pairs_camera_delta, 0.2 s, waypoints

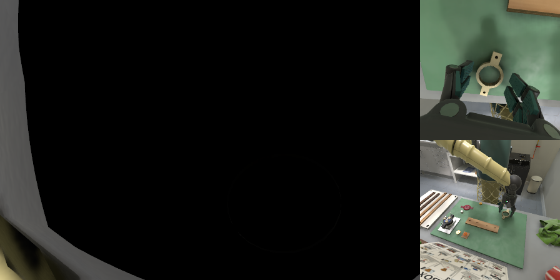R -237 -71 628, -12 59 80, 23 80 -56, 75. Base. Camera 1361, 12 -59 -80

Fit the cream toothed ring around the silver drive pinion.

position x=-1 y=+7 z=+9 | base forward=+0 left=+0 turn_left=+0.0
